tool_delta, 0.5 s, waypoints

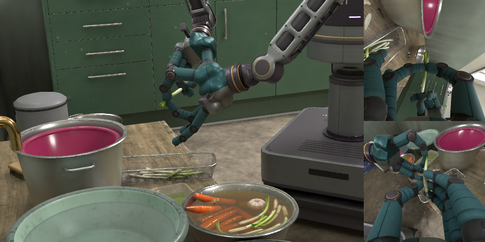R 3 416 1727, -21 49 -84, -89 27 37, 0, tips 0 -16 232, 37 9 235, 0 10 235, -37 9 235. L -71 439 1574, -86 34 37, -38 -93 -2, 0, tips 0 16 208, 37 -125 232, 0 -10 210, -37 -125 232. Camera 985, -1 31 95, 100 5 0

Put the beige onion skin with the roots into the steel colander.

R503515499499498500500t500504499i500498500m500496499r500498500 L500500500t500496498i500500500m500506497r500500500
